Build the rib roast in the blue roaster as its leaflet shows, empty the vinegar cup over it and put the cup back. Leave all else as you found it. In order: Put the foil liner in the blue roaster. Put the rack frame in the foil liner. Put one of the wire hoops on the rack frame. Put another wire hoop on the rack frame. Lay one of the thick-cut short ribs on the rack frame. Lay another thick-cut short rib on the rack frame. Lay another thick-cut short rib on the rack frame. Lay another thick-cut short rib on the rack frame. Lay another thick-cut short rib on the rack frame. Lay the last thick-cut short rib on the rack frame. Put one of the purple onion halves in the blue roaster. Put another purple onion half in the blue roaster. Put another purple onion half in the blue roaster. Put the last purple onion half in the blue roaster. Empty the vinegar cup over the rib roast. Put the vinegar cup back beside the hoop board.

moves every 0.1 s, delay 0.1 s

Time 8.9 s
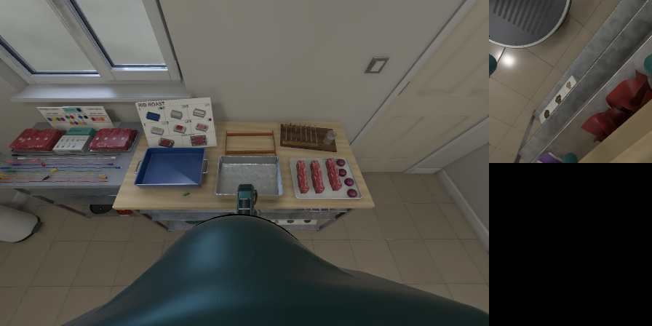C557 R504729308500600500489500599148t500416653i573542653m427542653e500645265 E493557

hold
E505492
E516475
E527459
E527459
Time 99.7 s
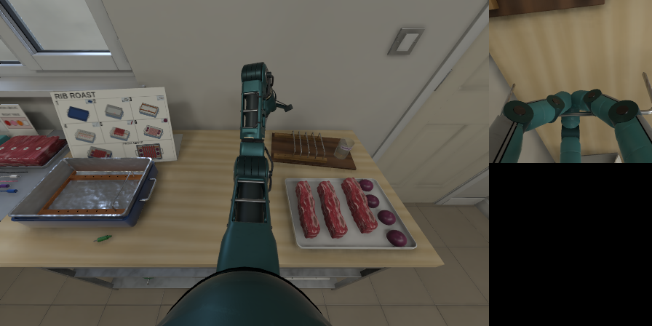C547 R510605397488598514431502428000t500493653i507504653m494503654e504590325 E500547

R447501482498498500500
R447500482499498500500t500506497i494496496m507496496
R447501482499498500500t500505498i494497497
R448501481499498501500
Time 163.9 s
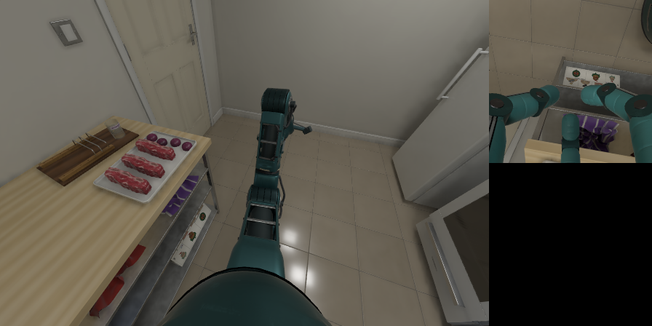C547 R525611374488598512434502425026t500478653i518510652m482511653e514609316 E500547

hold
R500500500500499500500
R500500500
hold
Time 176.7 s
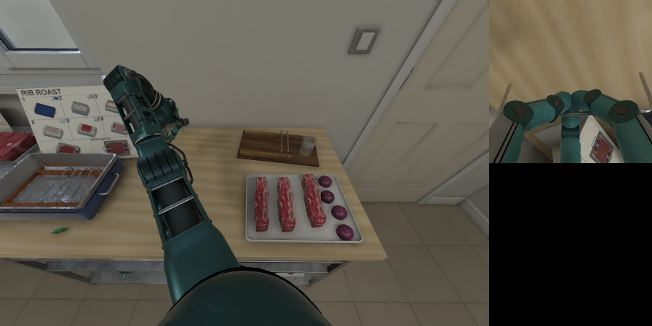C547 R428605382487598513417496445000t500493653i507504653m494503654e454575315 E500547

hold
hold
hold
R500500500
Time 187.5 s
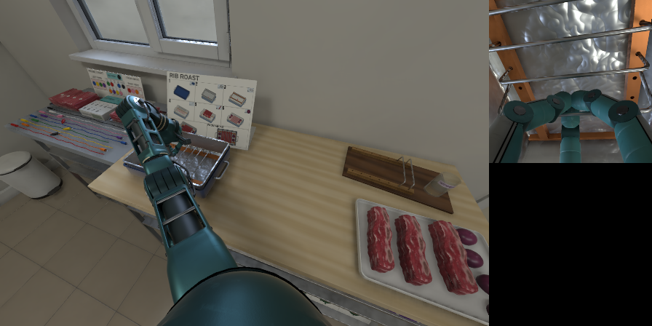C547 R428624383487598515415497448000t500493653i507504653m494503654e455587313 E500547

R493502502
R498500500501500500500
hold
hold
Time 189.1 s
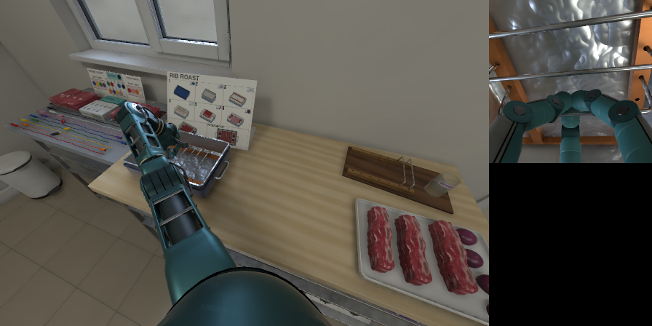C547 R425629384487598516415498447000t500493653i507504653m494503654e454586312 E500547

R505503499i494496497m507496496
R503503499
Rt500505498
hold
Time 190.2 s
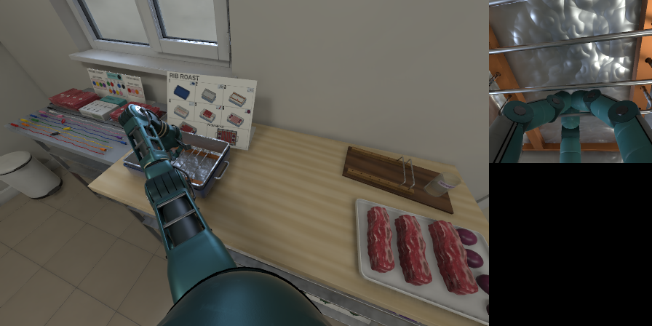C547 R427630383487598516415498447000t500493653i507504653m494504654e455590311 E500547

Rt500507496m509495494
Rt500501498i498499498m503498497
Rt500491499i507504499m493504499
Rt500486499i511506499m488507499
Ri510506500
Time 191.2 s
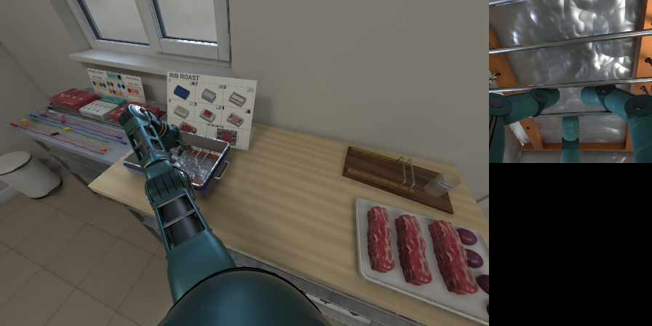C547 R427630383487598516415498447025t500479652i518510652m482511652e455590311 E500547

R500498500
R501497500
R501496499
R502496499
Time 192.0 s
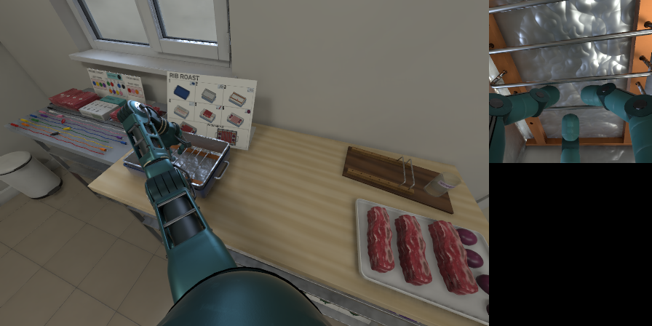C547 R428626383487598516415497448025t500479652i518510652m482511652e455589312 E500547

R510468500500498501500
R526472500498495502500
R542481501497493503500
R550490501497491503500
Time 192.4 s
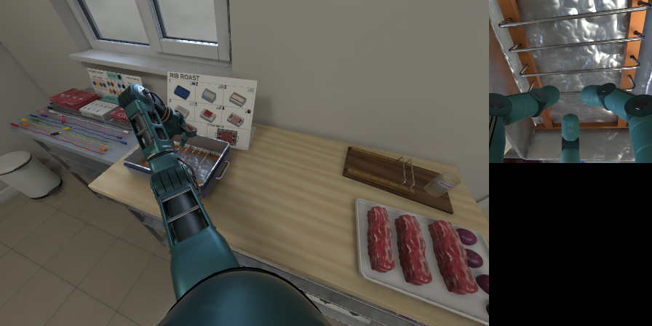C547 R436615383485598514418495444025t500479652i518510652m482511652e458588314 E500547

R552496500498490503500
R552499499499490502500
R552499498501489501500
R552499497502489500500
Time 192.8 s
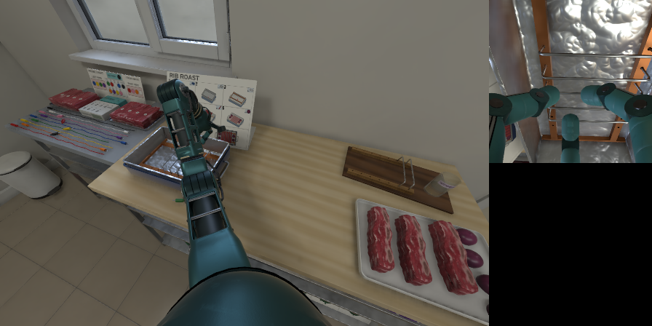C547 R458613382479597509427491432025t500479652i518510652m482511652e472597318 E500547

R552499497502489499500
R552498496503489498500
R551498495504489497500
R550499495505489496500
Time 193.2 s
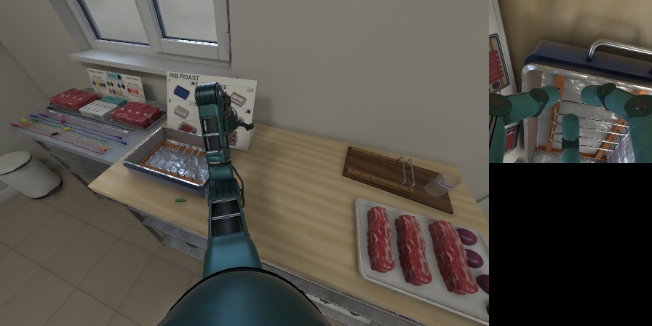C547 R480612381479597510439496421025t500479652i518510652m482511652e487604318 E500547

R547499495505490495500
R539499495504492495500
R528499496503494496500
R514499498
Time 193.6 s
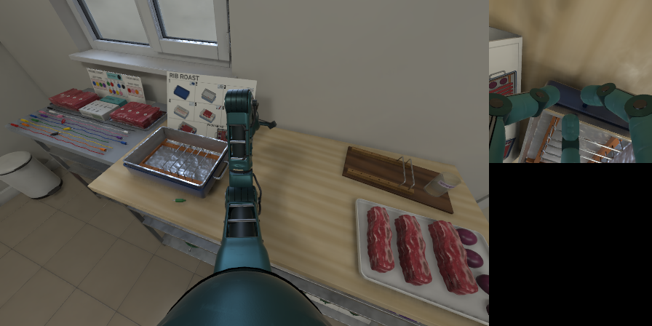C547 R499612379484598514451505413025t500479652i518510652m482511652e499609317 E500547

hold
hold
hold
hold
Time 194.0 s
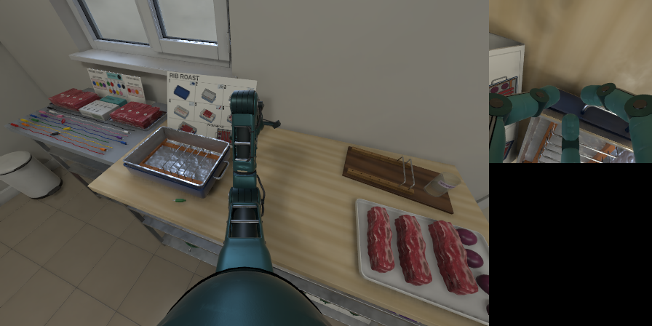C547 R501611378485598515452506412025t500479652i518510652m482511652e501610316 E500547

B500500499
B499500495
B497500488
R500500500 B495500481
B493500474
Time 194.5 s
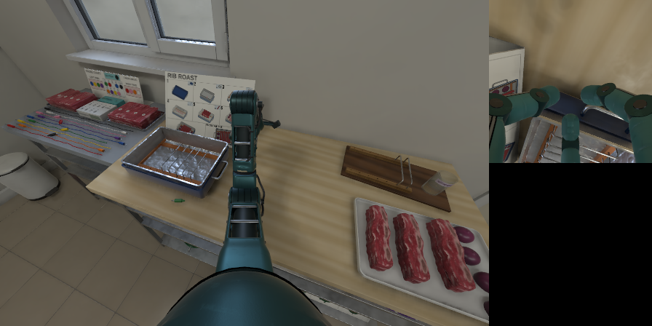C547 R501612378485598515452506412025t500479652i518510652m482511652e501610316 E500547

R501500500 B492500466
R501500500 B490500459
B488501453
R501499499 B486501448
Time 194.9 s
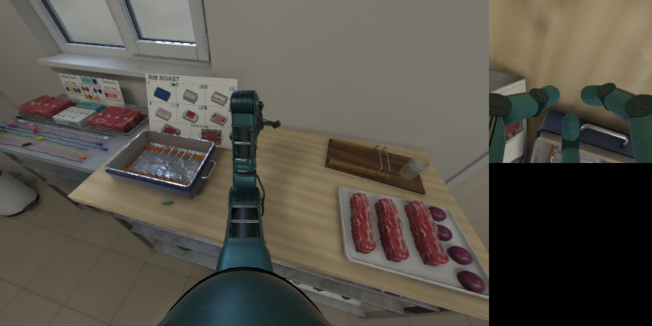C547 R501612379485598515452506412025t500479652i518510652m482511652e501610316 E500547

R501499499 B485501442
B484501438
B483501432
R500500500 B482501428
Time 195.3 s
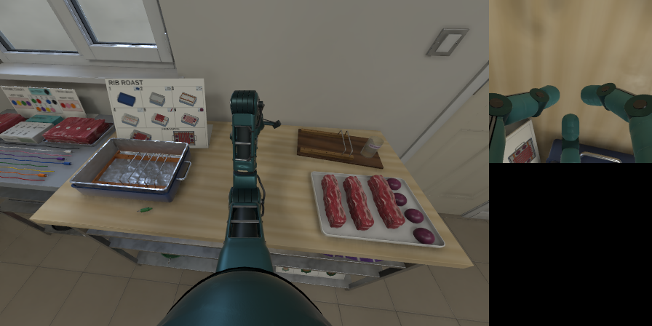C547 R501611379485598515452506412025t500479652i518510652m482511652e501610316 E500547

B481501424
B480502422
B480502419
R501500499 B479502418
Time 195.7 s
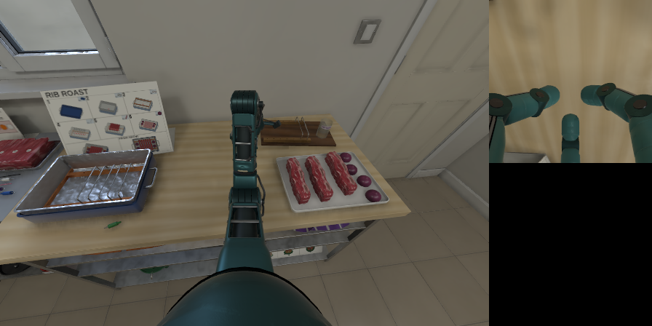C547 R501612378485598515452506412025t500479652i518510652m482511652e501610316 E500547

B479502417
R500500500 B478502415
B479502416
B479502417
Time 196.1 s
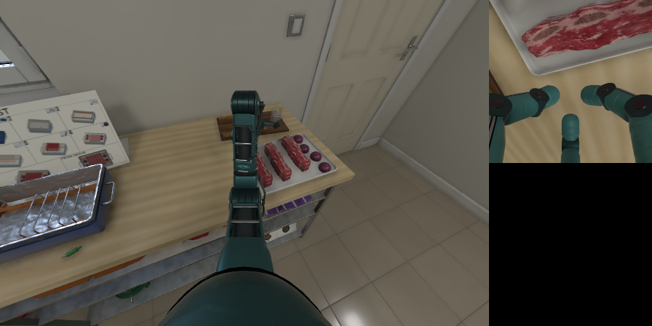C547 R501612378485598515452506412025t500479652i518510652m482511652e501610316 E500547

B479502418
B479502419
B480502421
B481502425
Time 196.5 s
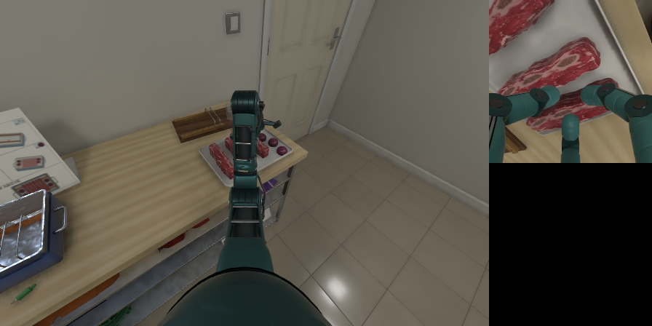C547 R501612379485598515452506412025t500479652i518510652m482511652e501610316 E500547

B482502429
R499500500 B483502433
B484502439
B486501444
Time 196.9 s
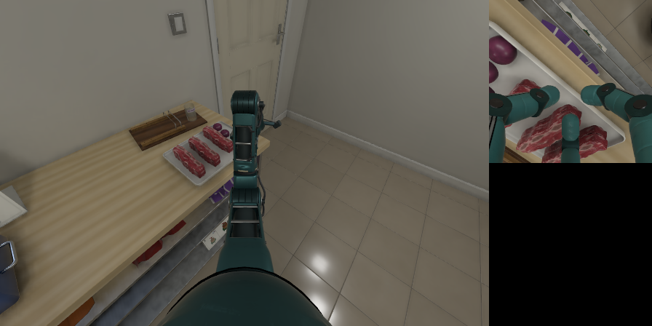C547 R501612379485598515452506412025t500479652i518510652m482511652e503610315 E500547

R499500500 B487501449
B489501454
B490501460
B492501467
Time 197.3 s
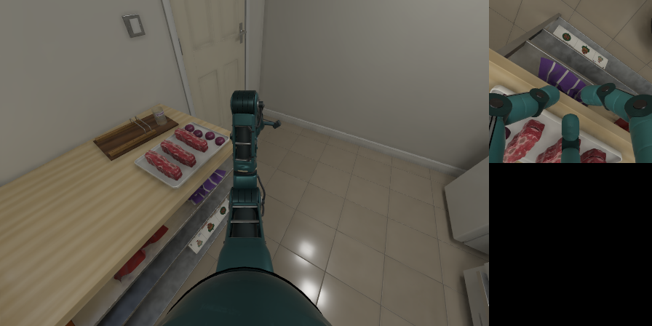C547 R501611379485598515452506412025t500479652i518510652m482511652e501610316 E500547

R499500500 B494501474
B496501481
B497501488
R499500501
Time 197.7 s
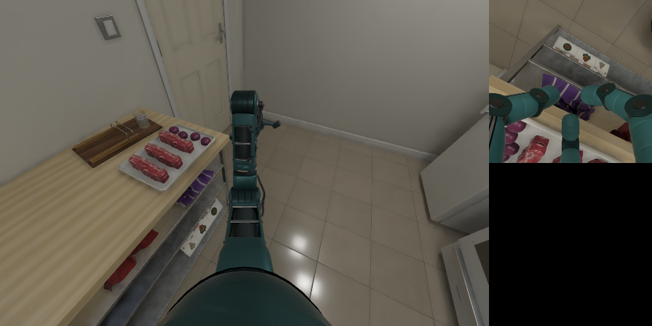C547 R501611379485598515452506412025t500479652i518510652m482511652e501610316 E500547

R499500500500499500500
hold
hold
hold
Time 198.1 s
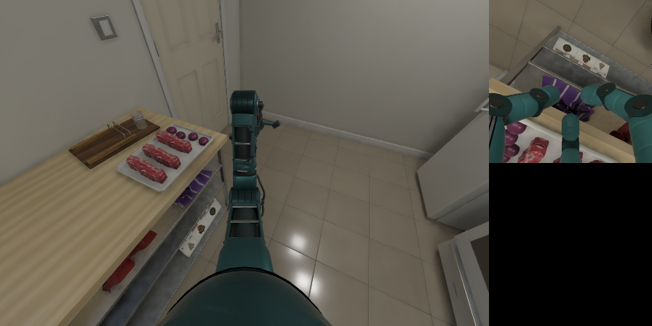C547 R501611378485598515453506412025t500479652i518510652m482511652e501610316 E500547

B500500500
B504500500
B513500501
B526500500
B538500497
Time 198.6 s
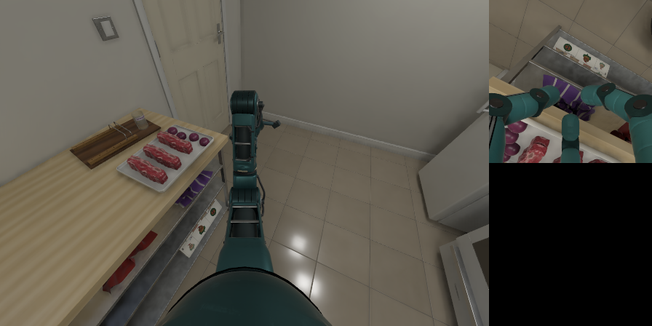C547 R501611379485598515453506412025t500479652i518510652m482511652e501610318 E500547

B549499495
B557499496
B562499499
B564499501
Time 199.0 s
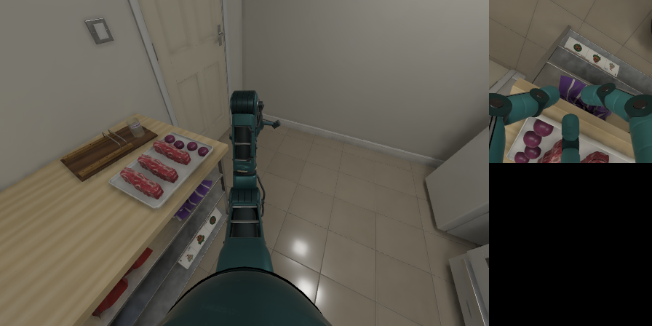C547 R501611379485598515453506412025t500479652i518510652m482511652e501610317 E500547

B563499501
B559499502
B553499502
B544499503
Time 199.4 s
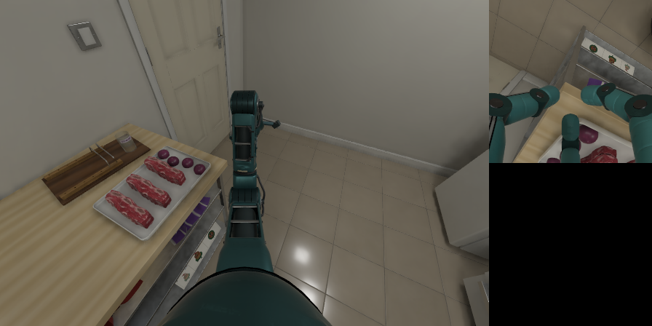C547 R501612378485598515453506412025t500479652i518510652m482511652e501610316 E500547

B532499503
B519499502
B507499503
B502499509
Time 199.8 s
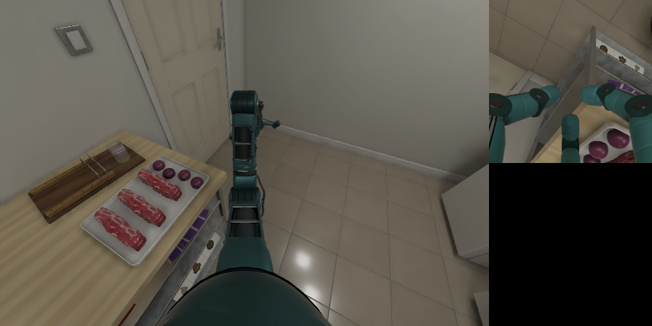C547 R501612378485598514453506412025t500479652i518510652m482511652e501610315 E500547

B502499518
B504499529
R498502502 B506499540
B509500549
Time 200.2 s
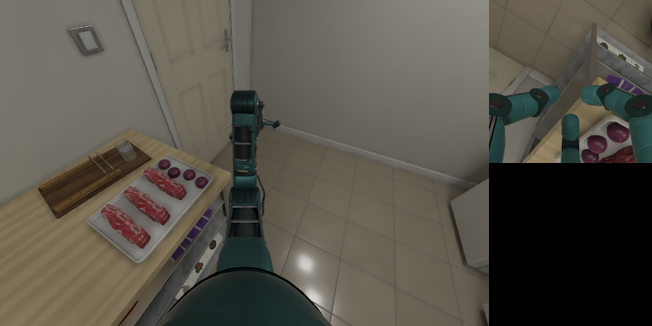C547 R501611379485598515453506412025t500479652i518510652m482511652e501610317 E500547

B510500557
B511500564
R499500500 B512500570
B514500576
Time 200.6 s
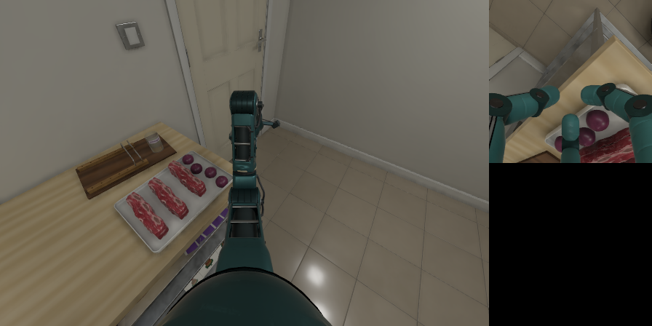C547 R500612378485598515453506412025t500479652i518510652m482511652e501610316 E500547

B514500580
B514500583
B514500584
B515500584
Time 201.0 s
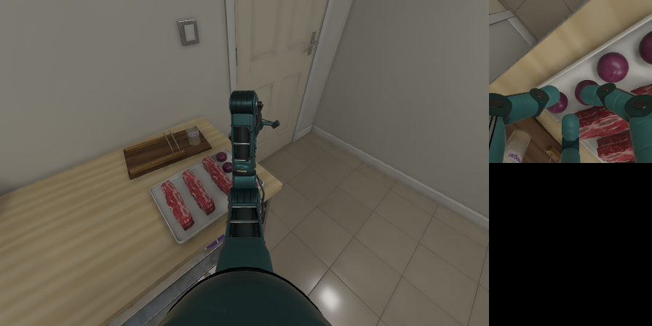C547 R500612378485598515453506412025t500479652i518510652m482511652e501610316 E500547

B515500581
B514500578
B512500573
B511500567
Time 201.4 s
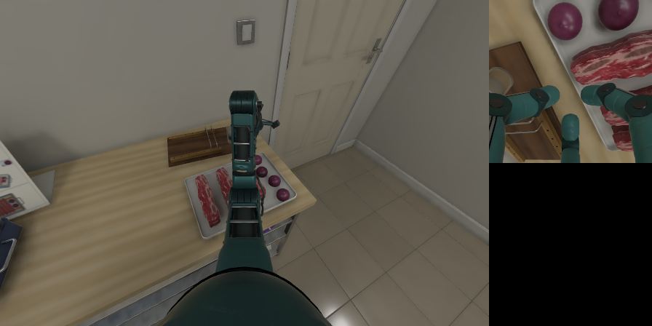C547 R500612378485598515453506412025t500479652i518510652m482511652e501610316 E500547

R500499499 B510500559
B509500550
R501500500 B508500540
B506500529
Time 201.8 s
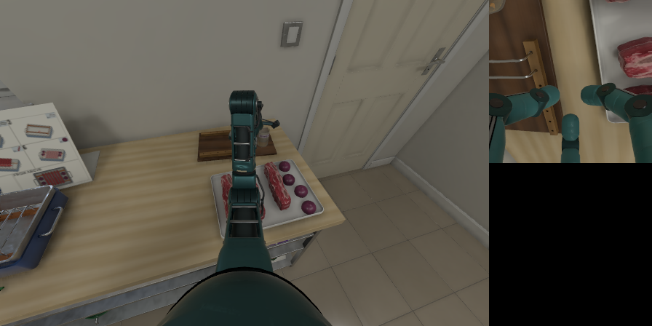C547 R500612378485598515453506412025t500479652i518510652m482511652e501610316 E500547

B503500517
R502499499 B501500506
R502499499
hold
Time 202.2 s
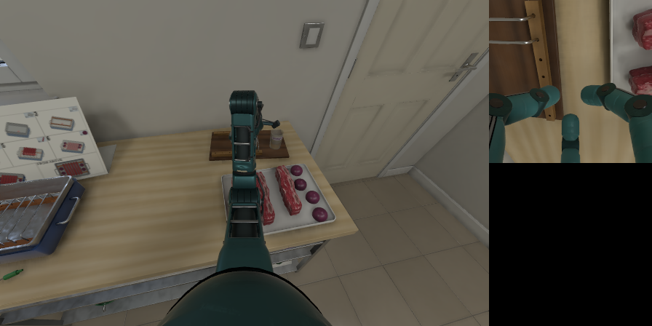C547 R500612378485598515453506412025t500479652i518510652m482511652e501610316 E500547

hold
hold
hold
R501500502
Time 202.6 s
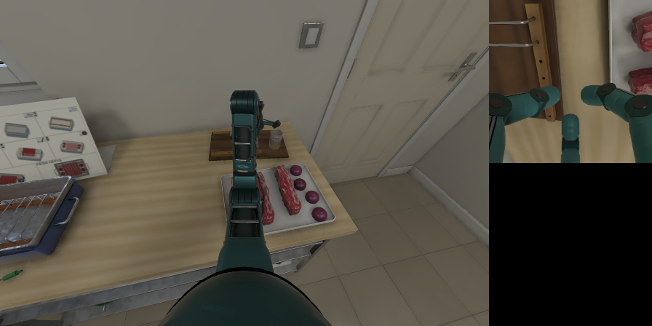C547 R501611378485598515453506412025t500479652i518510652m482511652e501610316 E500547

R503503515
R505507530
R506510542500501500500
R508511549
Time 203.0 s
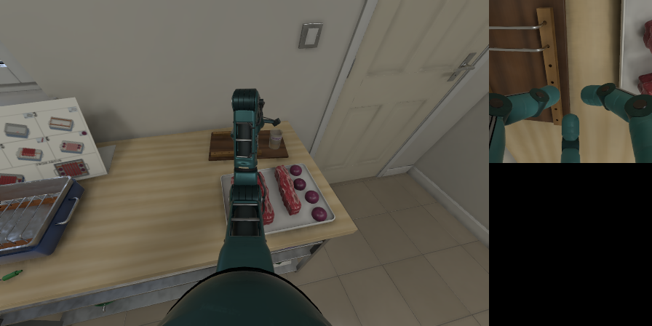C547 R502613385485598515453506412026t500479652i518510652m482511652e502608318 E500547

R509511550
R508511548501501500500
R506509541
R504506531
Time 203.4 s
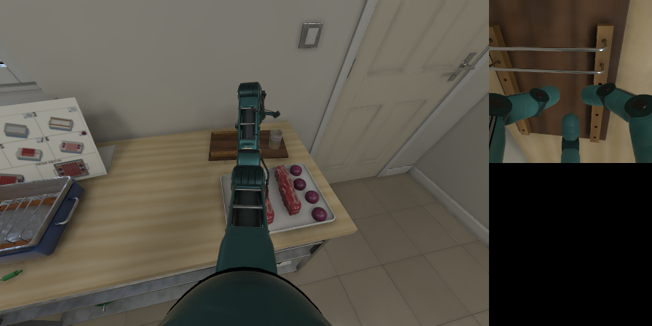C547 R505618405485598513452504412026t500479652i518510652m482511652e503594324 E500547

R503503517
hold
hold
R500500501
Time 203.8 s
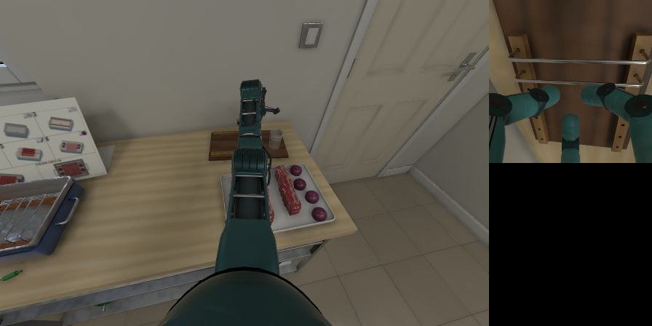C547 R506620413485598514452505413026t500479652i518510652m482511652e504584327 E500547

R500500501
hold
hold
hold
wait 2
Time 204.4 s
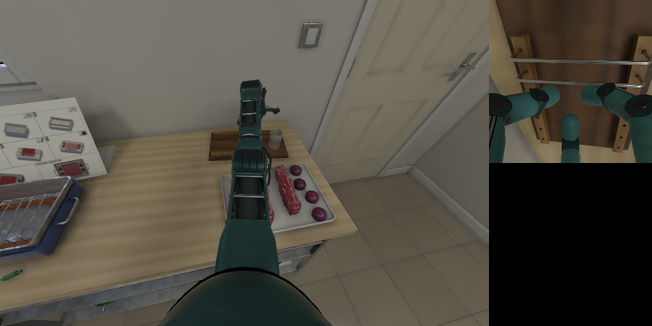C547 R506620414485598515452506413026t500479652i518510652m482511652e504584327 E500547

hold
R504509498500501499500
R508519497500503499500
R506522498500504500500
R501517499499505501500
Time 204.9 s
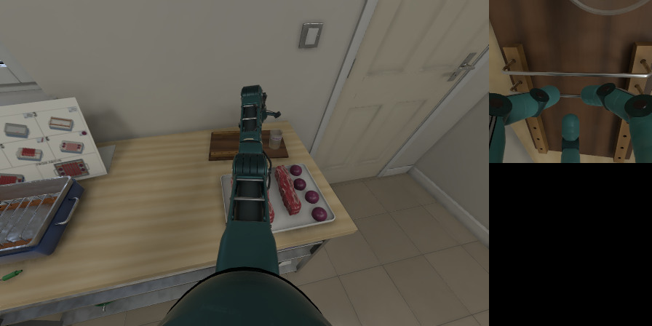C547 R508625413486598515449506414026t500479652i518510652m482511652e504588326 E500547

R497513499499507501500
R496508500499508501500
R498504500499506501500
hold
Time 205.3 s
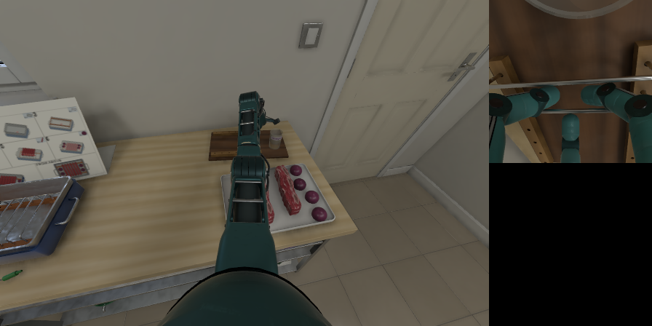C547 R508630413486598515441504419026t500479652i518510652m482511652e503590326 E500547

hold
Rt500502500i498499500m502499500
Rt500504500i496497500m504498500
hold
Rt500504500i495497500m504498500
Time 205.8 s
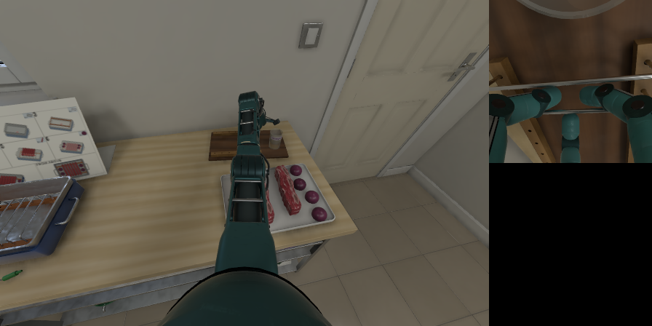C547 R508630413486598515440503420021t500481652i516509653m484509652e503589326 E500547

Rt500504500i495497500m504498500
Rt500504500i495497500m504498500
Rt500504501i495497500m504498500
Rt500504501i495497500m504497500
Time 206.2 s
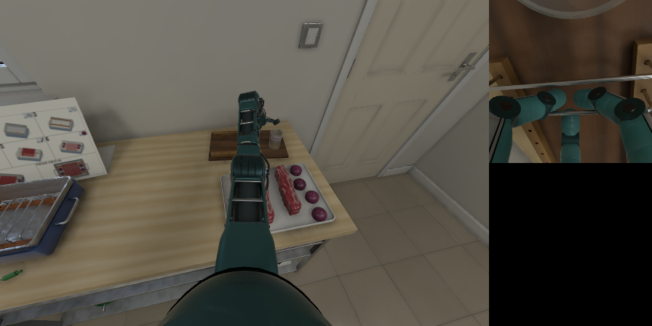C547 R508630413486598515440504420010t500486652i510506653m488507652e503589326 E500547

Rt500504500i495497500m504497500
Rt500506500i495497500m505497500
R500499500t500506500m505497500
R499497500
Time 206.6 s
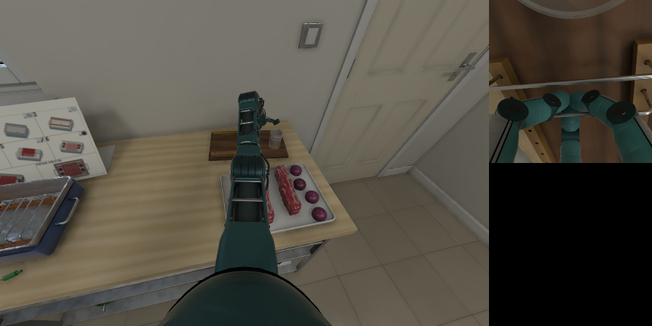C547 R508630413486598515440504420001t500491653i506504654m492505653e503589326 E500547

R498494500t500505498i493496496m506496497
R496493500t500505497i494496496
R494494500
R494494499t500505497i494496496m507496496
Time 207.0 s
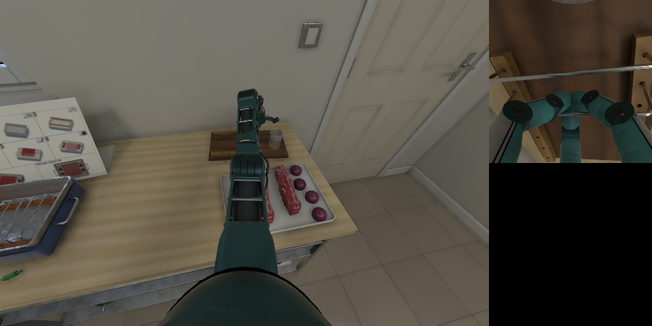C547 R506627413486598515440504420000t500492654i506504654m493504654e503588326 E500547

R496491499t500506497i493496496
R498480500t500507497i491495495m509495496
R498469500t500508496i490494494m510494494
R491460497500501500500
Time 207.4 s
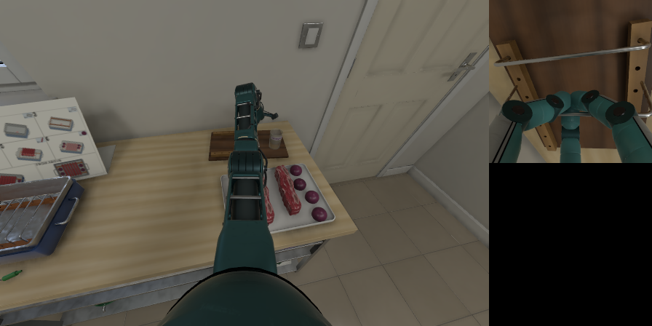C547 R505621413486598515440504420000t500493653i506504654m493504654e502586327 E500547

R482460493499502500500t500507497i489494495m508495495
R469471490498503501500t500505498i491495496m506496497
R457486486497504501500
R452496484496504501500
